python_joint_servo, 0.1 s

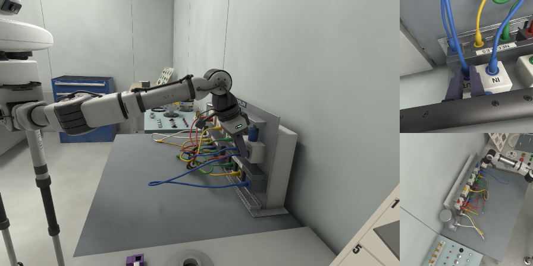R joints 32 99 -77 52 89 -80 0, 987 -36 977, 41 15 -90, -34 94 0, 13. Torso joints 538. Base. Camera 925 -680 1240, -10 94 -32, 99 13 5
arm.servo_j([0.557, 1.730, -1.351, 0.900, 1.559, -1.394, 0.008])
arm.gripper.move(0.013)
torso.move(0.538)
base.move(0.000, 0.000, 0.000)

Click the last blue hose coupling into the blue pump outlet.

arm.servo_j([0.560, 1.729, -1.349, 0.904, 1.558, -1.393, 0.009])
arm.gripper.move(0.025)
